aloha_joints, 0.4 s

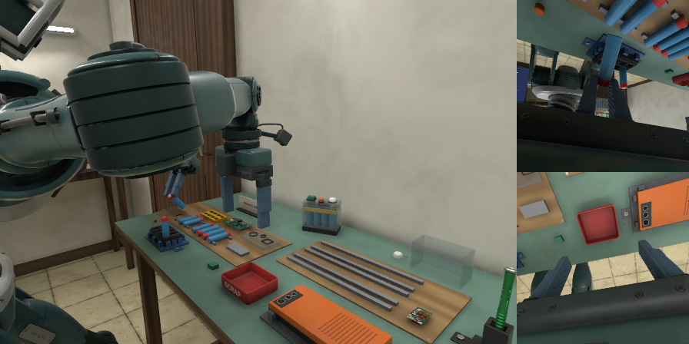R joints 114 79 -106 122 -82 93 -136, 357 -337 158, 0 0 -100, 0 -100 0, 99. L joints 86 35 -95 89 -50 85 -109, 387 77 106, -56 -39 -73, 41 -90 16, 17. Torso joints 345. Base. Camera 47 -775 347, 61 77 -21, 78 -62 -3
[1.505, 0.603, -1.659, 1.553, -0.870, 1.488, -1.906, 0.15, 1.994, 1.371, -1.856, 2.137, -1.433, 1.631, -2.382, 0.90, 0.345, 0.000, 0.000, 0.000]

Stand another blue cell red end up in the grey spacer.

[1.401, 0.584, -1.640, 1.478, -0.662, 1.482, -1.879, 0.09, 1.993, 1.371, -1.857, 2.137, -1.434, 1.630, -2.382, 0.90, 0.345, 0.000, 0.000, 0.000]
